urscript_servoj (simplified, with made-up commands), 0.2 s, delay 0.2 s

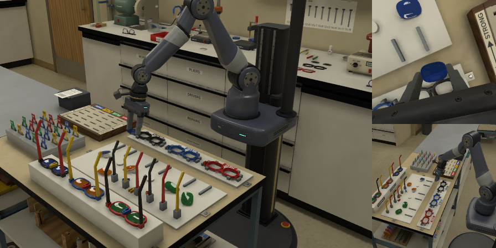R joints 28 41 91 7 37 -25, 499 -219 59, 20 -3 -98, -14 -99 0, 51. Torso joints 540. Base. Camera 1452 892 730, -69 -60 -41, -66 75 1
servoj([0.4953, 0.7092, 1.5861, 0.1156, 0.6534, -0.4376])
rq_move(138)
set_torso([0.540])
set_base([0.000, 0.000, 0.0000])

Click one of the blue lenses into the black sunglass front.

servoj([0.5806, 0.6514, 1.7675, 0.2143, 0.5527, -0.7397])
rq_move(151)
